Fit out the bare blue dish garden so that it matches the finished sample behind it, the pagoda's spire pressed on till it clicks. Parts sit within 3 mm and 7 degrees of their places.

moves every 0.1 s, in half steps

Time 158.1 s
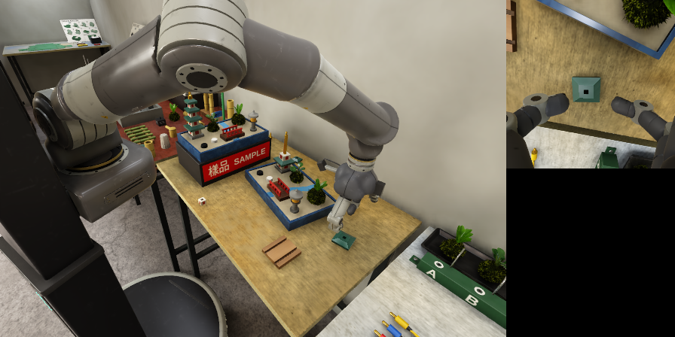C535 R563633375499600500566501575052t500461661i530622659m500536663r470624657e486517335

R508552480501494499500
R503534494
R500516497
hold
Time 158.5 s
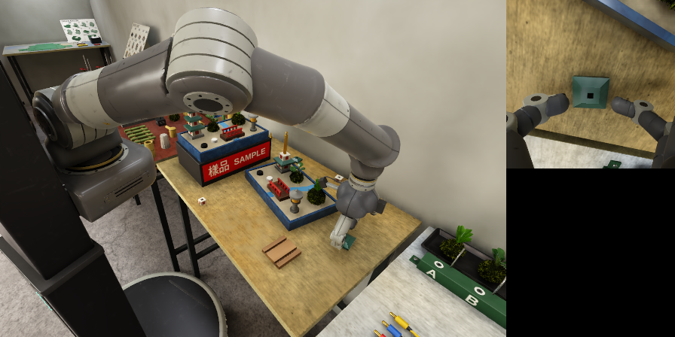C535 R565641372500600500564500577052t500461661i530622659m500536663r470624657e488522334

R499500501
hold
hold
R500508500
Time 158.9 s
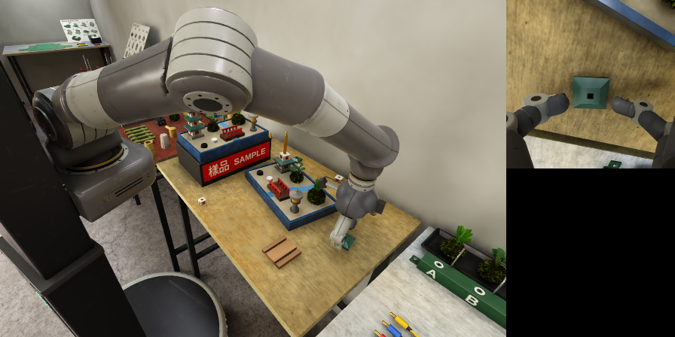C535 R565641372500600500564500577052t500461661i530622659m500536663r470624657e488522334

R499520501
R500522503
R501516501t500502499i500502498m500498497
R500510500t500511497m500489497
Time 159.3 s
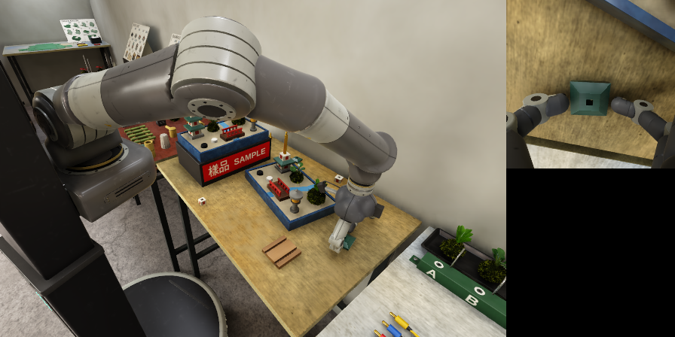C535 R565645372500600500564500577051t500461661i530622659m500536663r470624657e489525334

Rt500502499m500498500
Rt500499499m500501499
Rt500497501m500497498
Rt500500501i500501499m500492497r500497503
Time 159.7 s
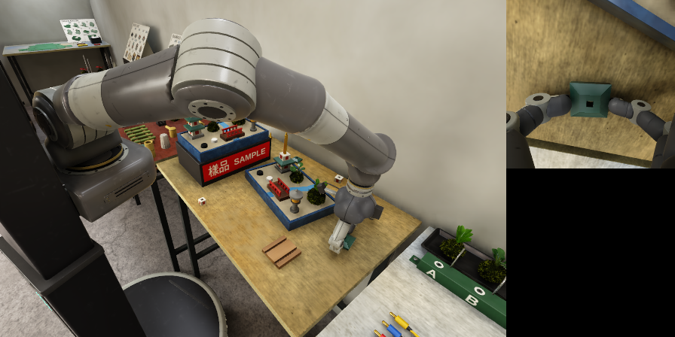C535 R565646372500600500564500577044t500464659i530621660m500532660r470624657e489525334

Rt500499500i500503497m500498500r500501500
Rt500504499
Rt500501499m500498499r500500499
Rt500502498i500501499m500495498r500497503
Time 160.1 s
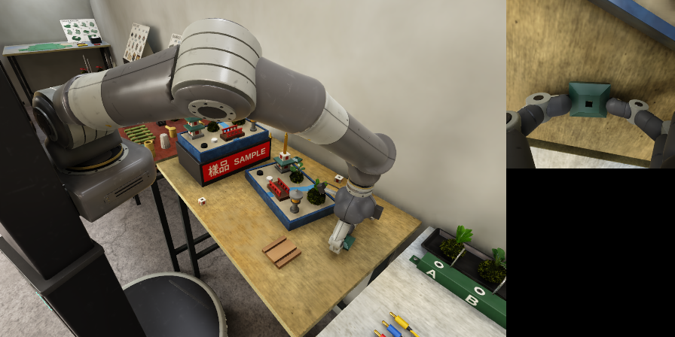C535 R564646372500600500564500577041t500465659i530621661m500529660r470623658e489525334

Rt500502499i500498502m500494498r500495504
R500492500t500503498i500495504m500493498r500494505
R500480500t500504498i500494504r500493505
R497454506500502500500t500505498i500494505m500492497r500492506e489476497
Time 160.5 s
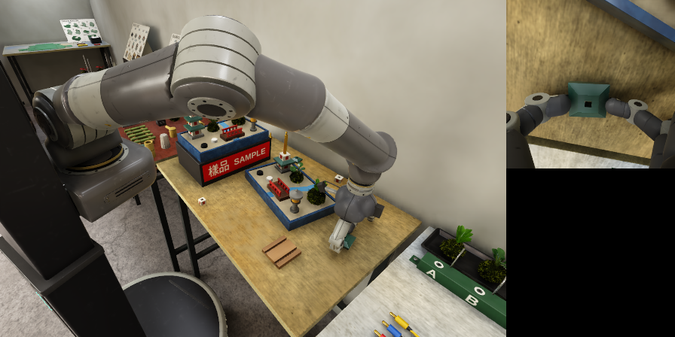C535 R565644372500600500564500577041t500464659i530615665m500528660r470616664e489524334

R493428513500504500500i500492505r500492505e482460499
R485414533500510500500i500492505r500492505e479446510
R476410555500516500500i500493504r500492505e479438521
R466414574500518503500i500493504r500492505e480440531
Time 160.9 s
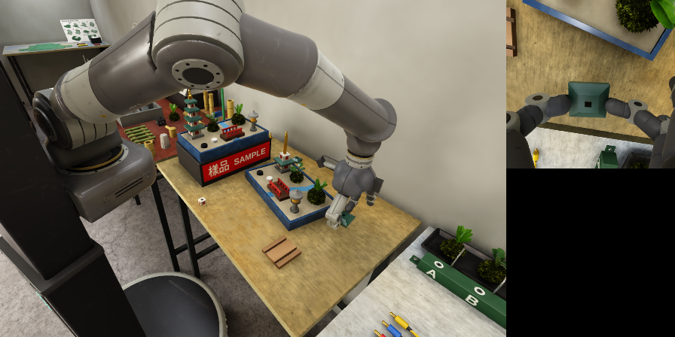C535 R561627379501600500570500571041t500464659i530606671m500529660r470606671e484512336

R462422584500520503500i500493504e483444537
R458434588501522501500e485450538
R456442595500522500500i500496502e487456541
R455450596499520501500e492464545
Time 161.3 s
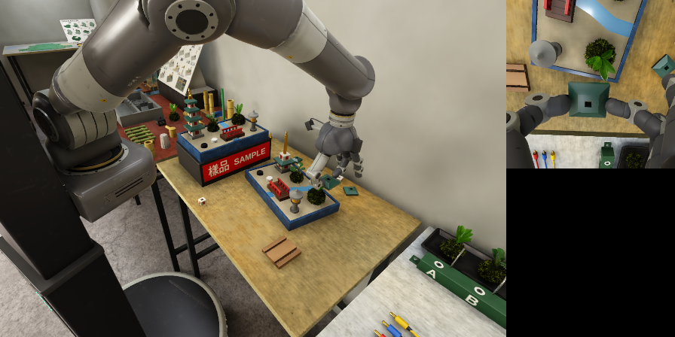C535 R553611399500600500581500559041t500464659i530599675m500528660r470600674e481501345

R455456599501518501500e494470548
R454460601501516501500i500498501e496474547
R452460602501512501500e497478548
R452460602501508501500e497480551
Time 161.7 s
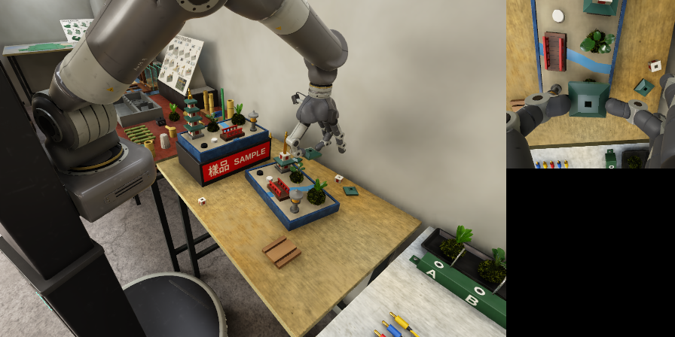C535 R543602421500600500588500548041t500464659i530597676m500528660r470600675e480494355

R454460601500506500500e496482552
R456460595500504500500e497486551
R459466589
R466484574
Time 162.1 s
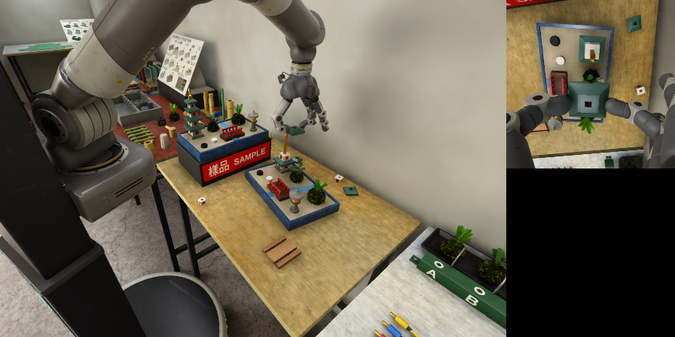C535 R533594443500600500589500545041t500464659i530597676m500528660r470600675e479491367

R475506557
R485522533
R494526514
R497518503
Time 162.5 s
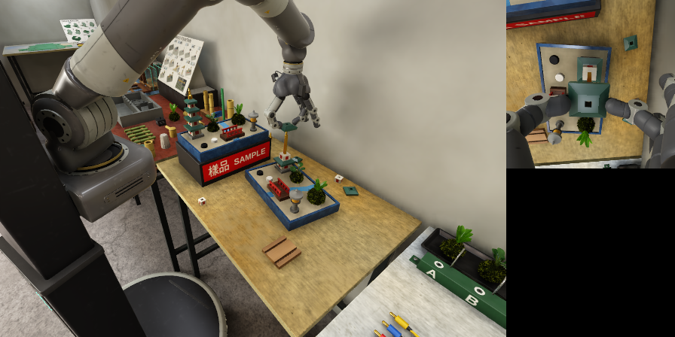C535 R530597451500600500589500546041t500464659i530597676m500528660r470600675e481492373

hold
hold
R501506499
R501516499
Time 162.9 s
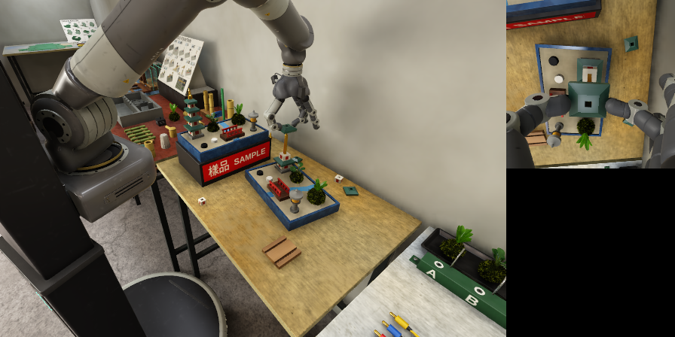C535 R530598451500600500589500546041t500464659i530597676m500528660r470600675e482493373

R501520499
R500518500501500499500e510510496
R500522500e510512496
R501530499e513516501
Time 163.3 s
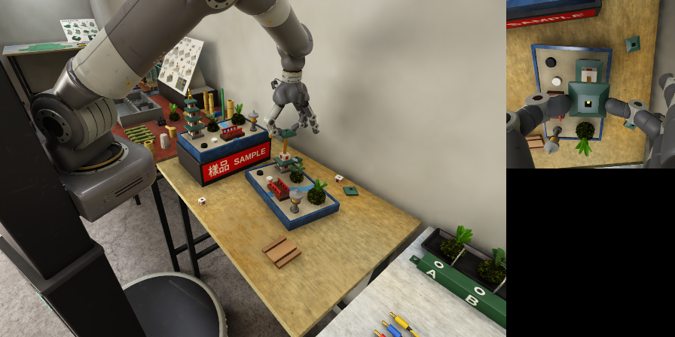C535 R530603451500600501589499546041t500464659i530597676m500528660r470600675e484495372

R500548500e517522506
R500564500e521528507
R499566499e523532508
R500556500e520528506
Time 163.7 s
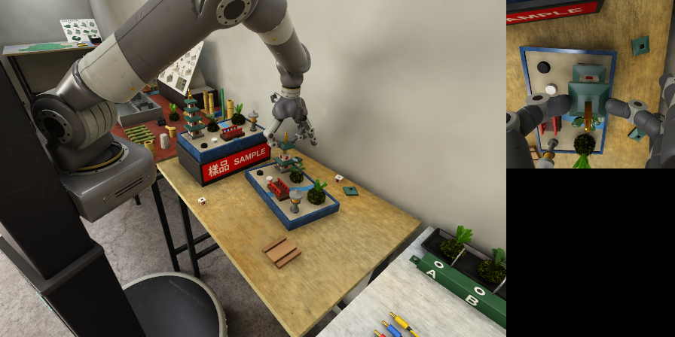C535 R530616451500600501589500546041t500464659i530597676m500528660r470600675e488501374

R500538500
R500522500t500504499i500499500m500494498
Rt500501499m500498499
R499498499t500499501i500501500m500501500
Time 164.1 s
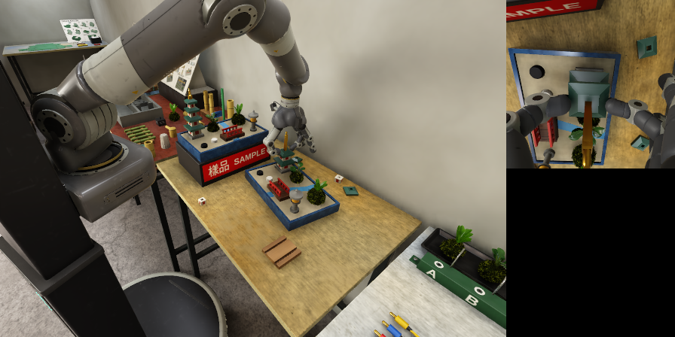C535 R530622451500600501589499546041t500464659i530596676m500529660r470600675e490504374

Rt500498503i500501500m500502500
Rt500496506m500504500
Rt500495508i500511494m500509506r500510494
Rt500499502i500519488m500508506r500514491
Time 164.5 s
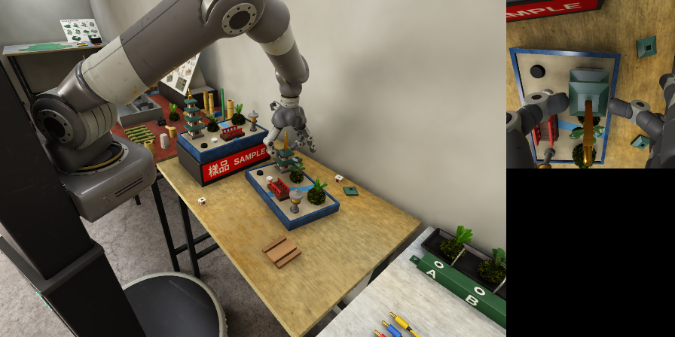C535 R530621451500600501589499546050t500460664i530599675m500533662r470602673e490504374

Rt500500499i500520487r500514491
R500498500i500514490r500512491
R500484500i500510492r500510492
R501468499t500502497i500507494m500497495r500508493
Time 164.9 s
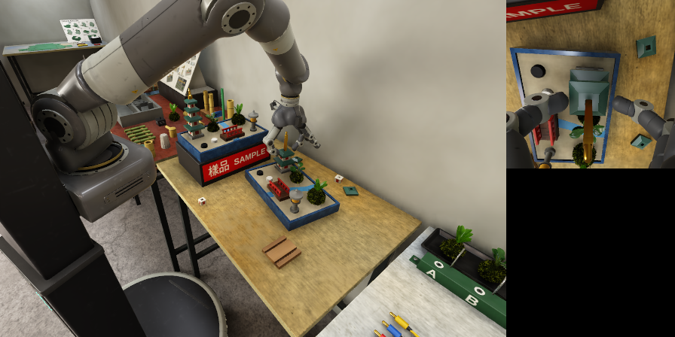C535 R530620451500600501589499546055t500460664i530620661m500538666r470618663e489503374

R506456486499492499500t500511494m500489494
R513452473499480499500t500502498i500501499m500498500r500504496
R524466450497464500500t500499499i500500499m500500498r500502498e490490462
R535486431497448500500t500505497m500496498r500502498
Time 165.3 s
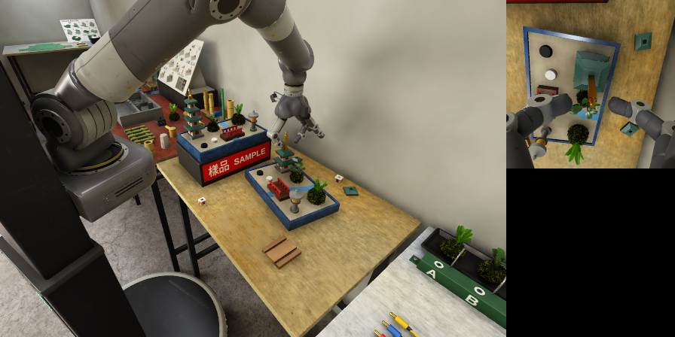C535 R533611445501600500581499559045t500464660i530623658m500533663r470621660e486498369

R544502425496438499500t500498502i500500499m500500499
R548510429497434497500t500498500i500501499m500497499
R551514440497432497500t500501499m500497499e508520460
R554514452497432494500i500501500e511526469
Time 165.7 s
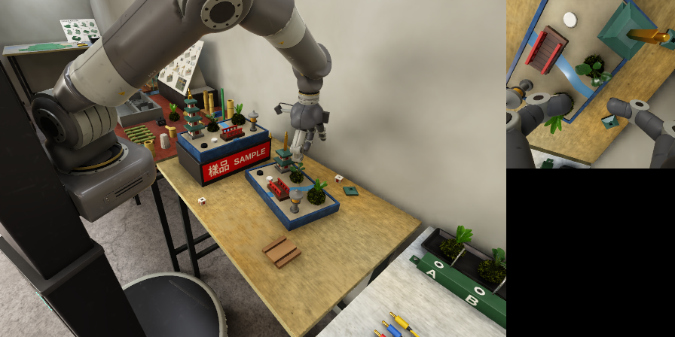C535 R543612429503600499542499591042t500464659i530624657m500530660r470622660e486501359

R557518469497432494500e516530482
R557520486499432496500t500505499m500499500
R561524501499432496500t500503499i500498502m500497499r500502498
R564530513500432494500t500503500i500499500m500499500r500503497
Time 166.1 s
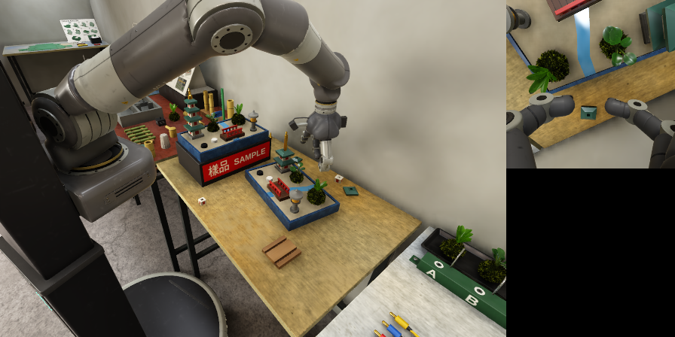C535 R556617425506600501490500600035t500469658i530625657m500527660r470621660e491509357

R564536530501432493500t500501500i500499500m500498500e535560521
R565542542503432494500t500501500i500501499m500501500e538570532
R568550554501434496500r500505496e538578549
R567558561503438494500
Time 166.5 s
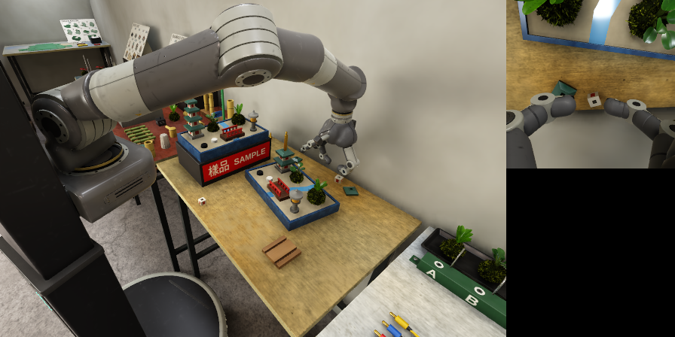C535 R571626433507600506442499581033t500470658i530625657m500527660r470622660e499524364

R551562554503452494500m500500501r500503497
R534560537501468496500
R518546521501482496500
R507532510
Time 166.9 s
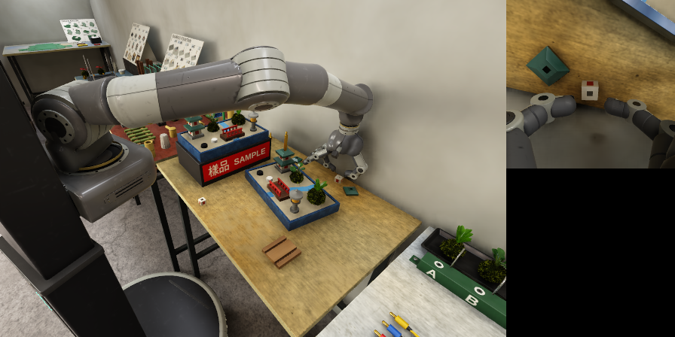C535 R579639442506599509422500563033t500470658i530625657m500527660r470624657e504538375

R501514501501498499500
R500504500
hold
hold
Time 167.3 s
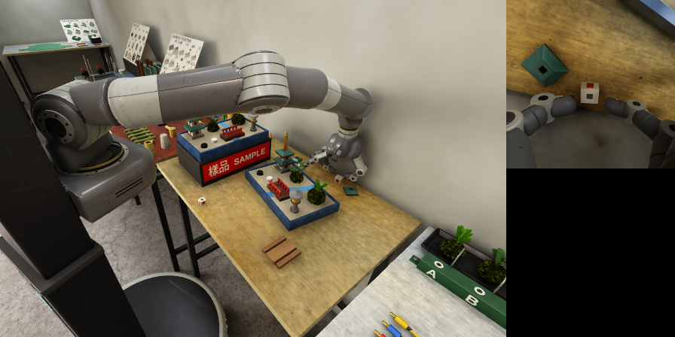C535 R580641442507599509421500562033t500470658i530625657m500527660r470625657e504540375

R500512500
R500522500
R500522500
R500514500t500504500m500495500
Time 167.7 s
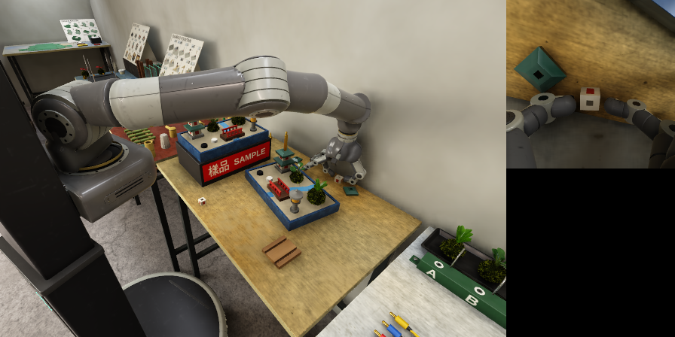C535 R580645442507599509421500562033t500470658i530625657m500527660r470625657e504542375

R499510501t500512500m500488500
hold
R500502500t500501499i500498501m500498498r500499501
Rt500500498i500493506m500496496r500493506
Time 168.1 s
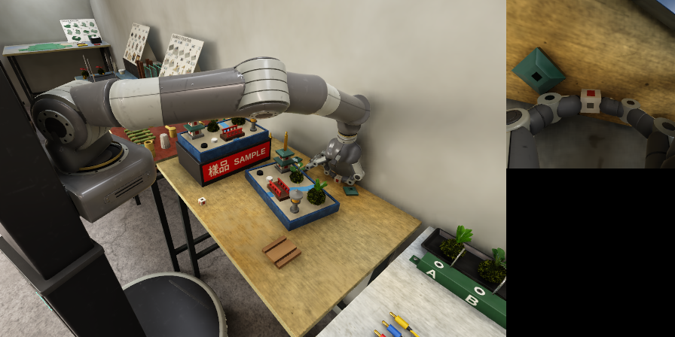C535 R580646442507599510421500562021t500476658i530623658m500521661r470624657e504542376

Ri500493506m500495496
Rt500503499i500492506m500494498r500492506
Ri500492506r500492506
Ri500492505r500492506
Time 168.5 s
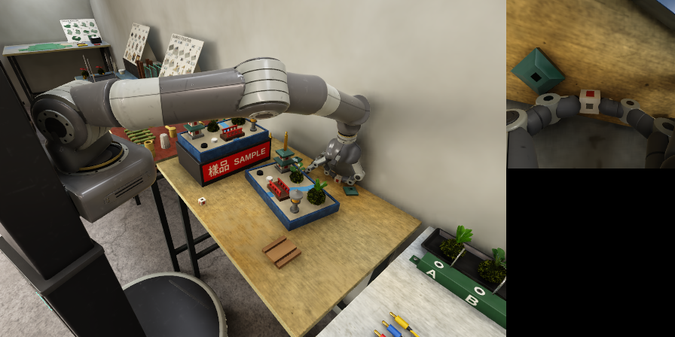C535 R580646442507599510421500562020t500476658i530615665m500519660r470614666e504543376

R500498500t500504499i500492505r500492505
R500488500i500492505r500492505e499496493
R499474499i500492505r500492505e497484492
R493450496499506499500i500492505r500492505e494464489
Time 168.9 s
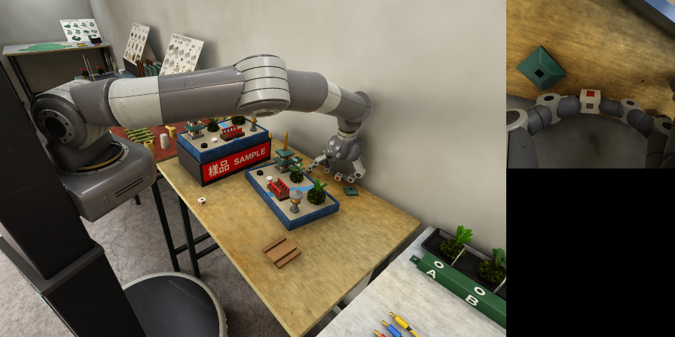C535 R579642442507599509422500562020t500476658i530606670m500520660r470604672e504541375

R486428492499516499500i500492504r500492504e489446477
R466424483499536499500i500492504
R446430475500556500500i500493504r500496502
R435438475500566500500i500495503r500497501
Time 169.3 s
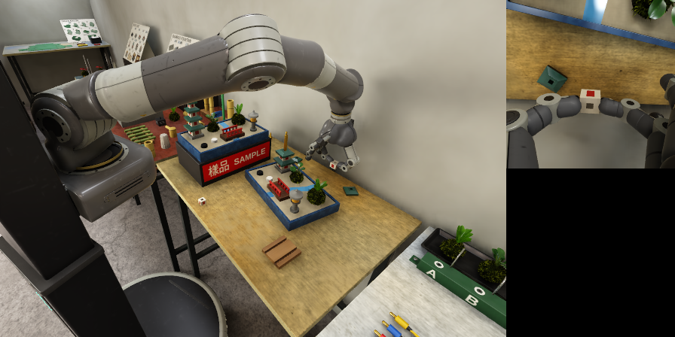C535 R570626438511599506446501584020t500476658i530597675m500520660r470597675e500525368

R433446479499568501500e467426476
R436452485497568503500e469436489
R438452492497570503500e467438499
R438450500499570501500e469442509
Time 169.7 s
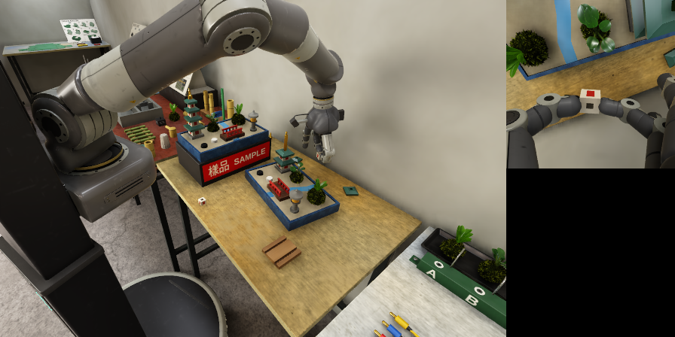C535 R556615435512599499496502600020t500476658i530595676m500520660r470595676e492509364

R438450509499570501500e470448516
R441450517497570503500e472452523
R443450523497568503500e473458530
R443448531499568501500e475462534
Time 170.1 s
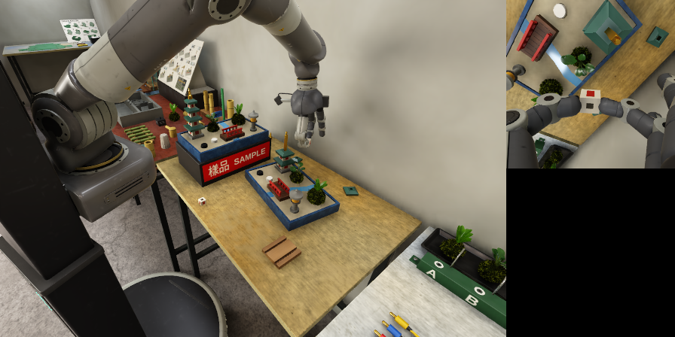C535 R543604439509599492548503588020t500476658i530595676m500520660r470595676e486498369

R445446535499568501500e476466535
R449450540499566504500
R455462540500560503500
R465484535499546501500
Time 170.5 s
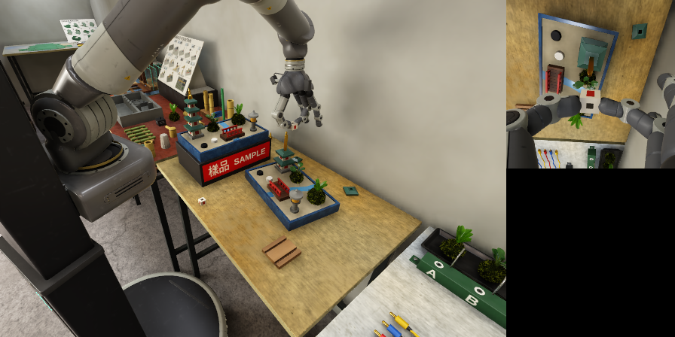C535 R532594448504599488583504555020t500476658i530595676m500520660r470595676e481492377

R473502527499534501500
R486516514500520503500
R496522504
R499516501
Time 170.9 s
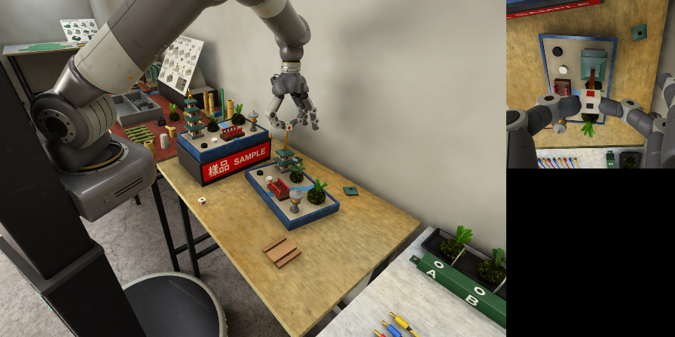C535 R529598451501599487589505544020t500476658i530595676m500520660r470595676e482493380

R499506501
R500500500501500499500
hold
hold
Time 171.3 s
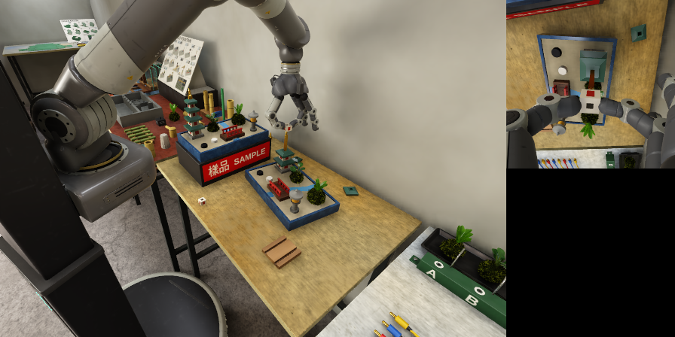C535 R529598451501599488589504544020t500476658i530595676m500520660r470595676e482493380

R500508500e507510496
R500518500
R501522499
R500522500
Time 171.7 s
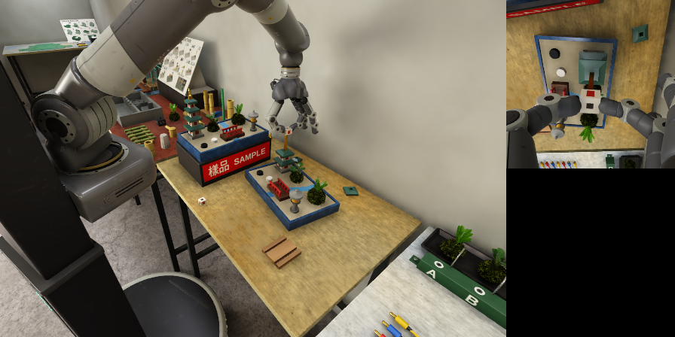C535 R530602451501599488589504545020t500476658i530595676m500520660r470595676e483495380

R499534499
R500548500
R500558500
R500560500e521530504
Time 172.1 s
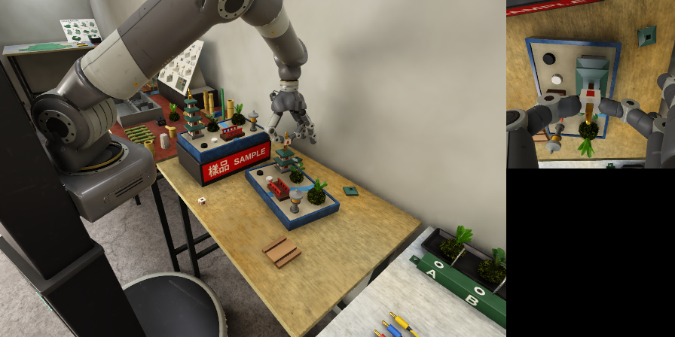C535 R529613451501599487589505545020t500476658i530595676m500520660r470595676e486499381

R500544500e518524501
R501526499t500503499m500496499e510514501
R500512500t500501500m500499500e504506501
Rt500499500m500501500e501504499
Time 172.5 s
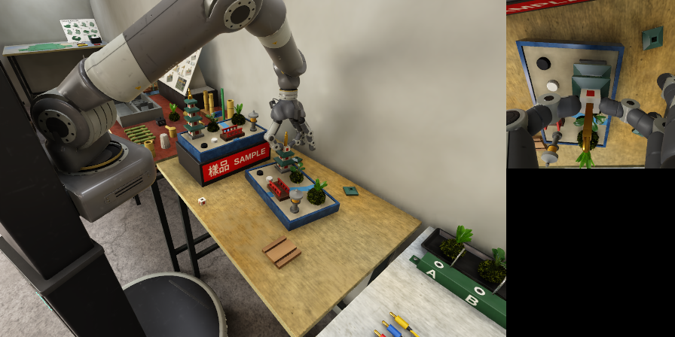C535 R529618451501599488589504545021t500476658i530595676m500520661r470595676e489503382

Rt500498500m500502500
Rt500496500m500503500
R499500499t500495500m500504500
Ri500515492m500505500r500514493
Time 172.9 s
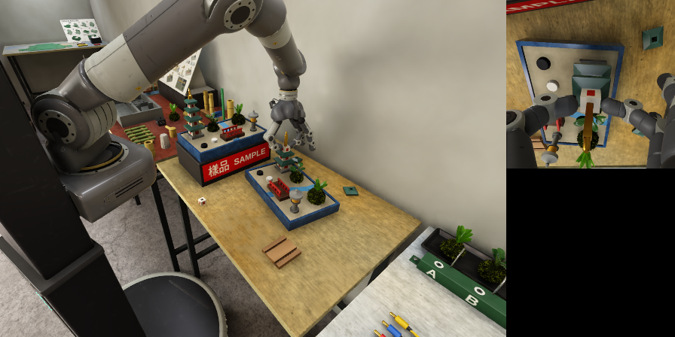C535 R529618451501599488589504545029t500472658i530595676m500524661r470595676e489503381

R500500500i500517491r500520489
Rt500499500i500520487r500520488
R500498500t500499500i500515489m500502499r500515489
R501486496500504500500t500493500i500512491m500508499r500510492
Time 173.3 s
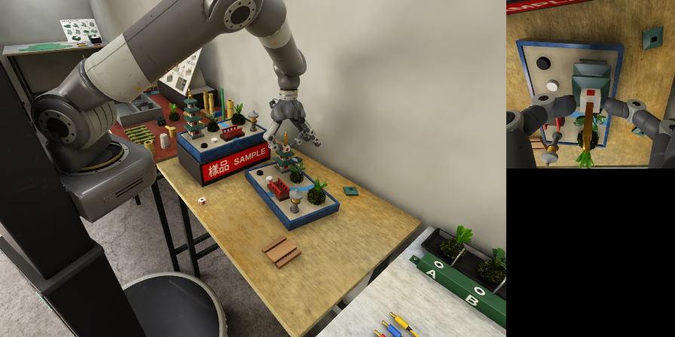C535 R530618451501599488590504544034t500470658i530618662m500528660r470619662e489503381

R504472493500508500500i500508494r500507494
R514470480503520500500
R525476466504536501500i500501499
R538492453508552503500r500501499e503502458
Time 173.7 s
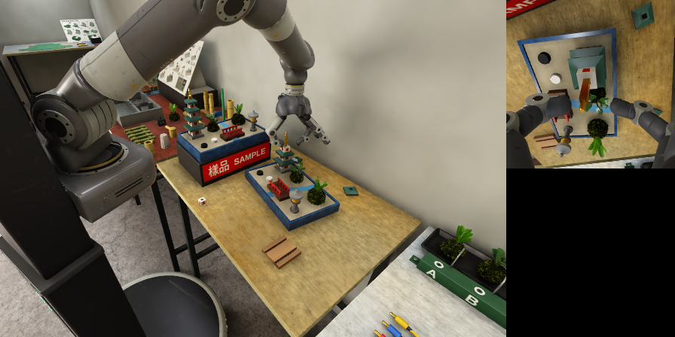C535 R534612445499600490597504525047t500464658i530624658m500534660r470624658e487500378

R547506445510562501500e507510450
R551516443510566499500i500502498e507512453
R551518449510568499500e506512458
R554518455510568496500e506514463
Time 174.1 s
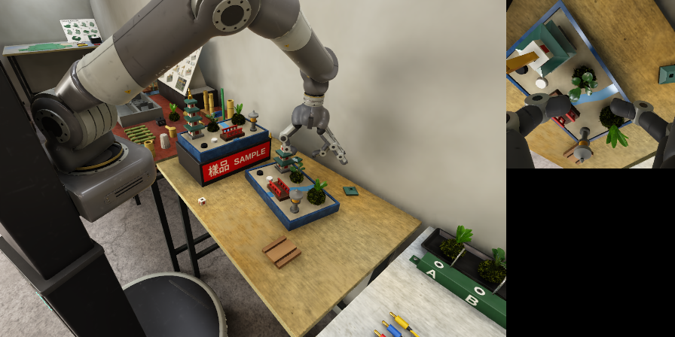C535 R545615433497600499596503473047t500464658i530623659m500535660r470624657e488502368

R556520460510568496500i500503497
R558522467508568494500
R559522472507566493500
R562524480507566490500e511516497
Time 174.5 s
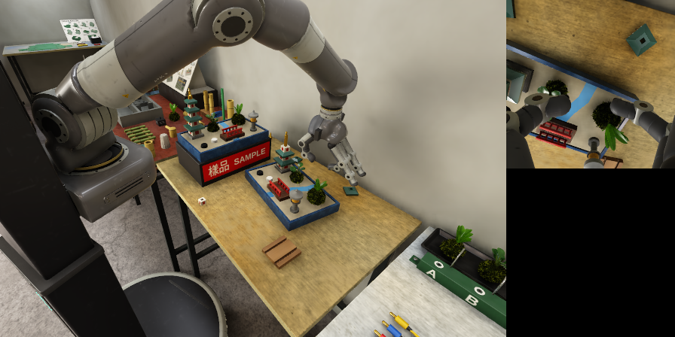C535 R558620426503600506570502429047t500464658i530622659m500535660r470624657e490506364

R565528486506568489500e514520506
R566532493504568490500e516524521
R569532498503568489500e517526534
R571534503501568487500e521532547
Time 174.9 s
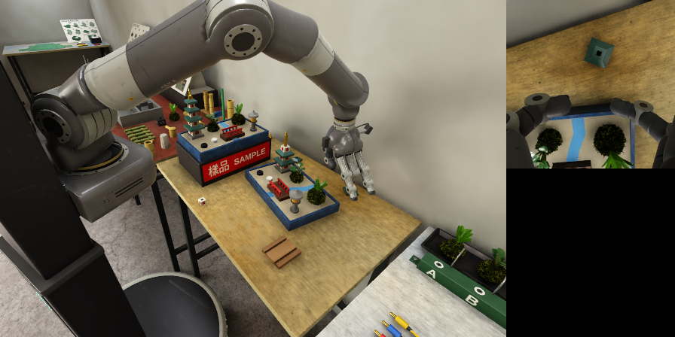C535 R573627424513599504524501403047t500464658i530622659m500535660r470624657e494511368

R569538507500564489500e521538552
R558548510499552490500
R545554508497540492500
R525546506499524493500
